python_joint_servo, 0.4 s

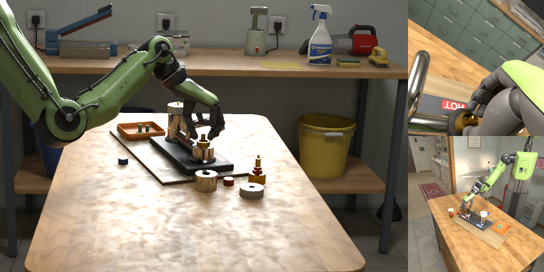R joints 18 27 104 -92 40, 542 -377 95, 3 -5 -100, 74 -67 6, 21, tips 15 29 124, 24 65 126, 6 65 125, -10 40 65. Torso joints 780. Base. Camera -503 -1512 547, 65 70 -28, 74 -67 4
arm.servo_j([0.311, 0.475, 1.810, -1.599, 0.707])
arm.gripper.move(0.021)
arm.move_thumb(0.015, 0.029, 0.124)
arm.move_index(0.024, 0.065, 0.126)
arm.move_middle(0.006, 0.065, 0.125)
arm.move_ring(-0.010, 0.040, 0.065)
torso.move(0.780)
base.move(0.000, 0.000, 0.000)

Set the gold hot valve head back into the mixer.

arm.servo_j([0.396, 0.504, 1.781, -1.689, 0.742])
arm.gripper.move(0.047)
arm.move_thumb(0.015, 0.016, 0.124)
arm.move_index(0.024, 0.078, 0.126)
arm.move_middle(0.006, 0.078, 0.125)
arm.move_ring(-0.010, 0.040, 0.066)
